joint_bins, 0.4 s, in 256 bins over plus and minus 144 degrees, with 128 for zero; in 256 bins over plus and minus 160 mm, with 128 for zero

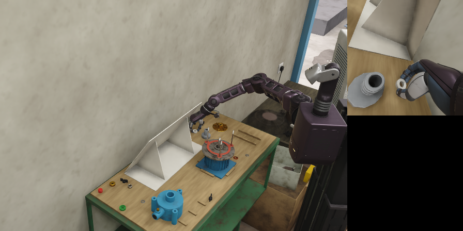R joints 80 69 -113 72 121 -23 -33, 520 -427 26, 2 1 -100, 96 27 2, 23, tips 13 21 104, 20 56 105, 5 56 105, -9 34 55, -18 33 50. Torso joints 740. Base. Camera 641 1308 1238, 0 -84 -54, -100 -3 5

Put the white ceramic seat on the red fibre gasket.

130 129 127 129 126 127 130 20 128 129 128 127 126 128 128 126 128 128 128 126 128 128 126 128 128 128 128
